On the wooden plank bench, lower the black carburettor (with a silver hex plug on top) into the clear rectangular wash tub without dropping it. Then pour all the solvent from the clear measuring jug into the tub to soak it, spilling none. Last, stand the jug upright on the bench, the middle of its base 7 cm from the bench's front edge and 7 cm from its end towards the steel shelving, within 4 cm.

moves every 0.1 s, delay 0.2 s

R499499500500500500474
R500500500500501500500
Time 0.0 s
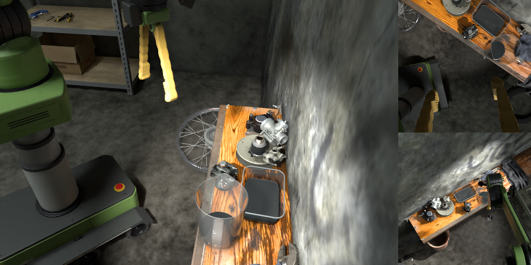C539 R477584392500600499559499419096e372452456

R503502500500504499500
R507505501500508498500
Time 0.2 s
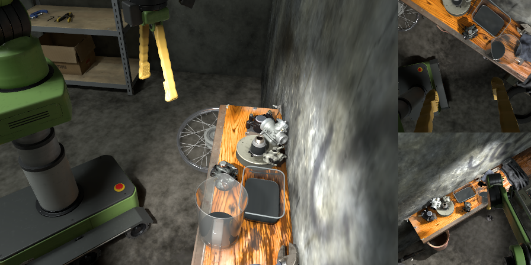C539 R477584392500600499559499419095e372452456

R510508503500511497500
R513510505500514497500
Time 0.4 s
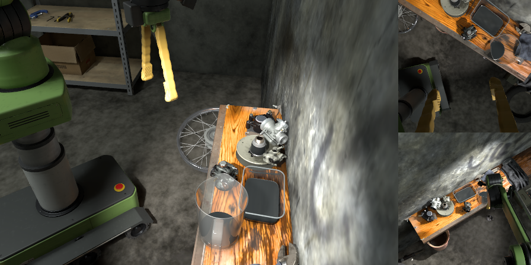C539 R478585393500600499556499417086e372452456

R516511506501517496500
R517511506501518496500
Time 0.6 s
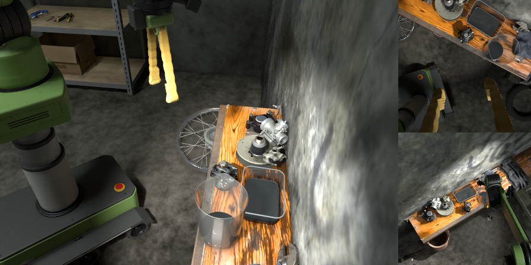C539 R481587394503600498546497411070e375453455

R517511506500518496500
R517512505500517496500
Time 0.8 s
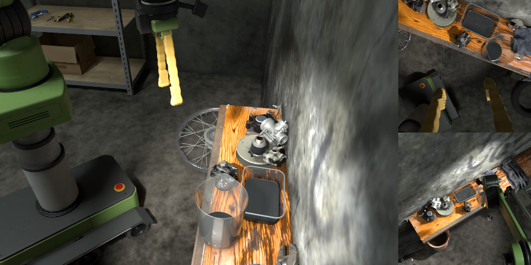C539 R484589395505600499536497407070e376453455

R517512506500517495500
R516512506500518495500
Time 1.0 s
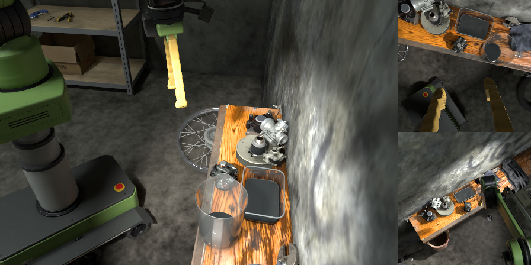C539 R488592396507600497524496403070e378454454

R516511506500518496500
R518512505501518496500
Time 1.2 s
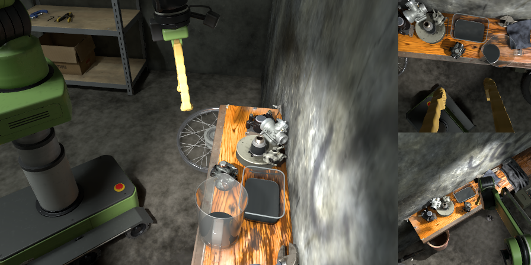C539 R492594398510599496511495401070e380454454

R517512506501518496500
R516511505500518495500
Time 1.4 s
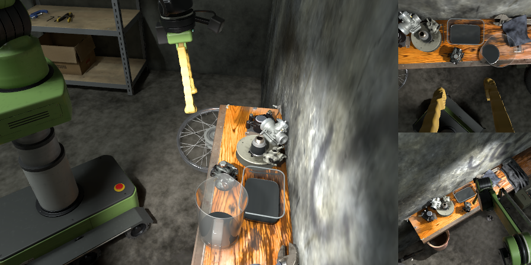C539 R496598399513599494495495400070e384455453

R516511505500517496500
R516511506500517496500
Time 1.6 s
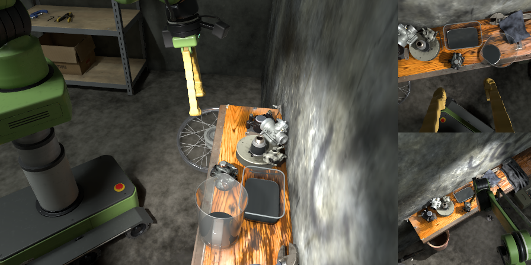C539 R499600400515599493484495401070e386456452

R517512505500518496500
R517512506500518496500
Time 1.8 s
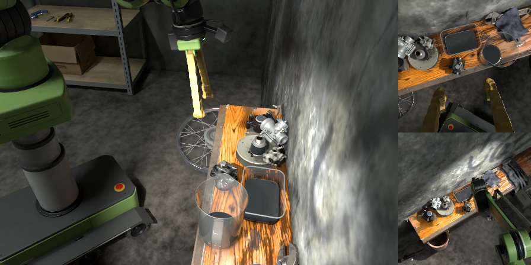C539 R504603402517598490469496405070e390457452

R515511505500517496500
R514509504501515496500
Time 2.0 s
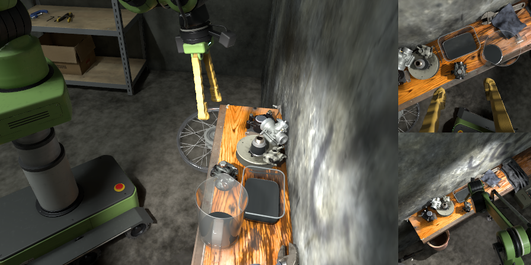C539 R506605403518598488459496409070e392458452

R511507504501512497500
R508506502500509498500
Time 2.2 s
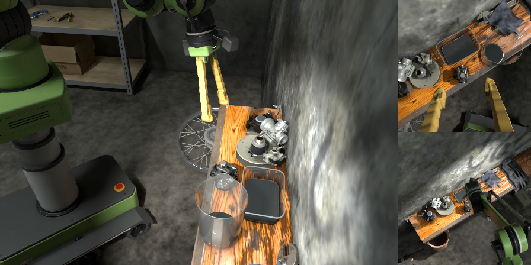C539 R510607404519597486448498414070e395459452

R505504501500506498500
R502501501
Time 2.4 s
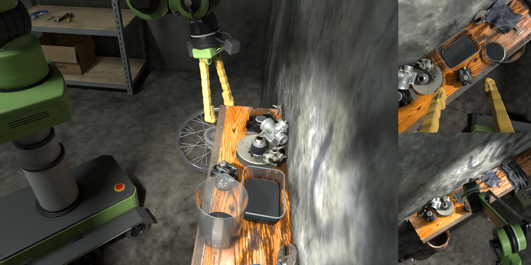C539 R512609405520597485441499419070e397460452

R501500500500501499500
hold
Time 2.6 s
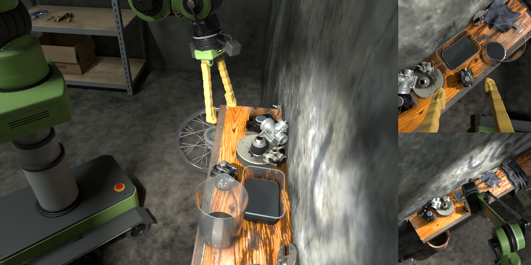C539 R513610405520597484438500421070e399460452

hold
hold
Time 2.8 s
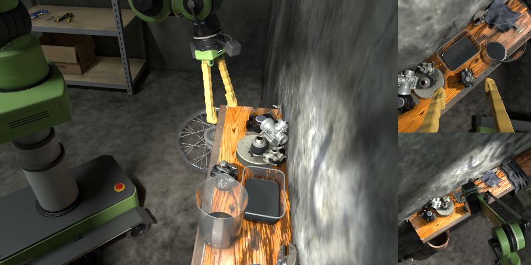C539 R514610406521596484438500422070e399460452

hold
R499499499
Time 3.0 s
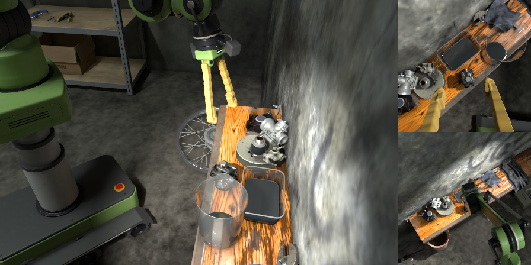C539 R514610406521596484438500422070e399460452

R498498498
hold
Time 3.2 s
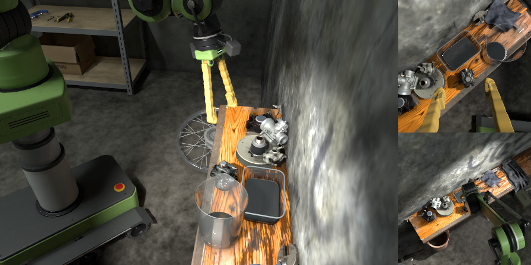C539 R514610406521596484438500422070e399460452

hold
hold
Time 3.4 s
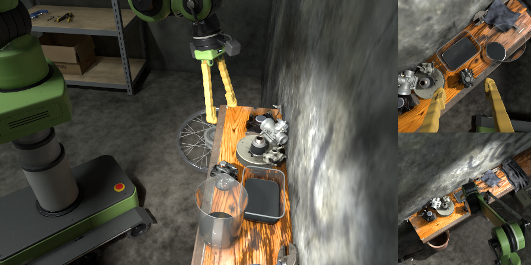C539 R513610405521596484438500422070e399460452

R499500500
R499504499e512509500
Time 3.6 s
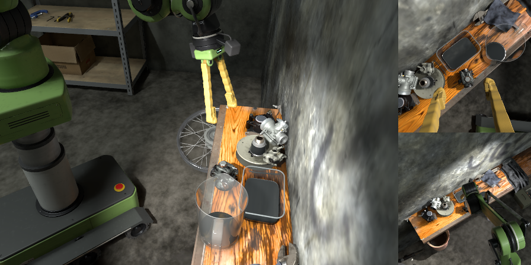C539 R513610405521596484438500422070e398460452

R500511499e512517500
R500518499e511524500
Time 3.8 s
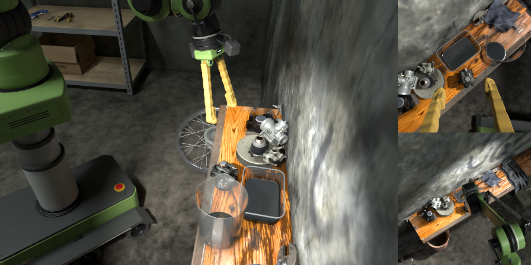C539 R513610405521596484438500421070e398460452

R499524500e513528500
R499528499e515529499
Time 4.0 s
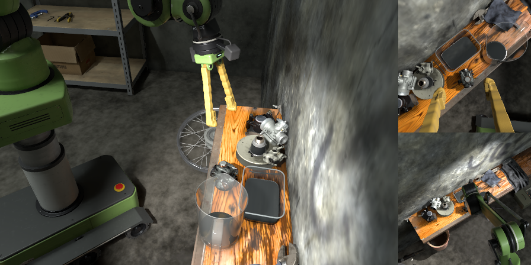C539 R513613405521596484438500421070e399463452

R499526499e514528499
R499522499e512527500
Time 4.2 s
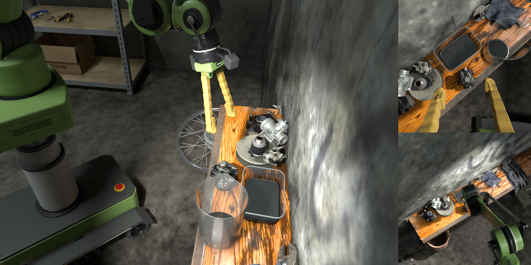C539 R513619405521596484438500422070e399467451

R499520500e511527501
R500522499e511527500
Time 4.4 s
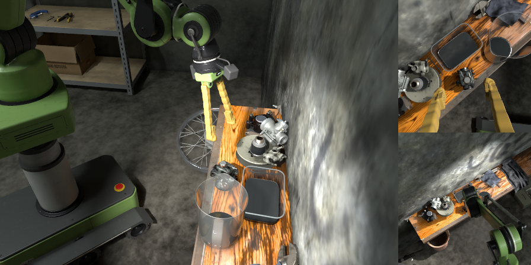C539 R513624405521596484438500421070e400473451

R499521499e511526500
R499519499e510525501
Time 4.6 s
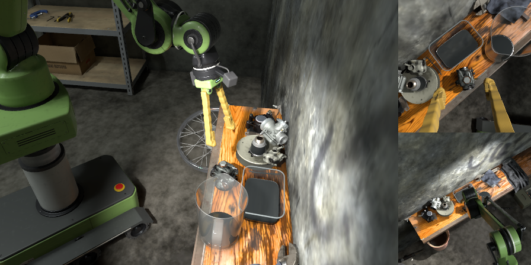C539 R513630405521596484438500421070e400480451

R499516500e507524502
R500510500e507519502
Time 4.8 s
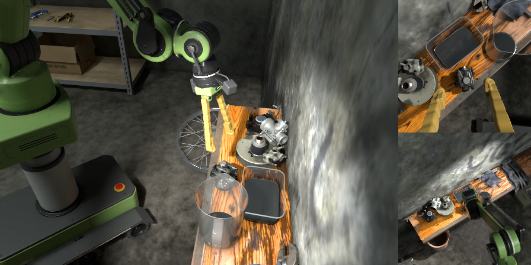C539 R513634405521596484438500421070e400482451

hold
hold
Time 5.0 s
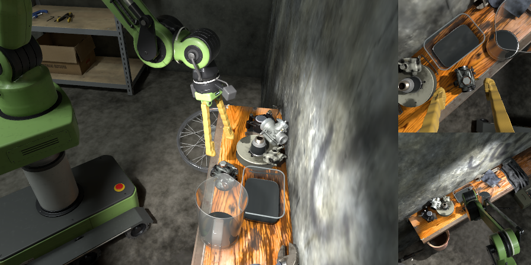C539 R513637405521596484438500422070e399488452

R499500499
hold
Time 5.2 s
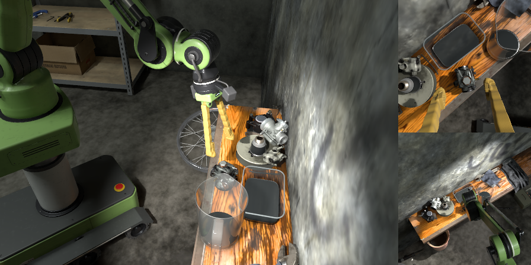C539 R513637405521596484438500422070e399488452

hold
R500505498
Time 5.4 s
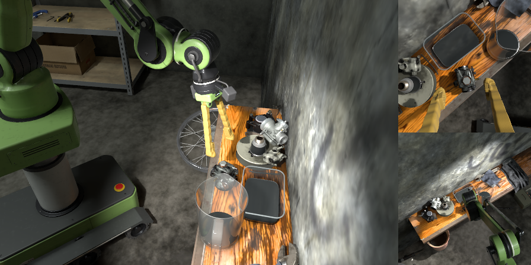C539 R513637405521596484438500421070e399488452

R502511497
R505519495
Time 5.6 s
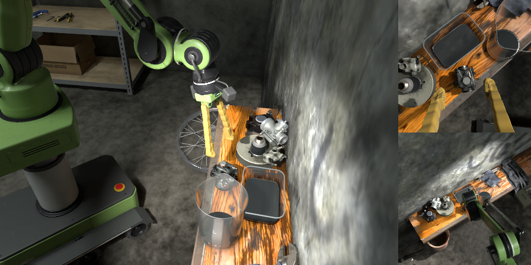C539 R513637405521596484438500421070e399488452

R506524494501499501500
R506526494
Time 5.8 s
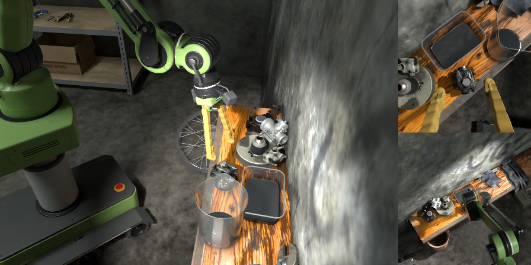C539 R514640405521596484438500421070e401489451

R505524495
R505522496
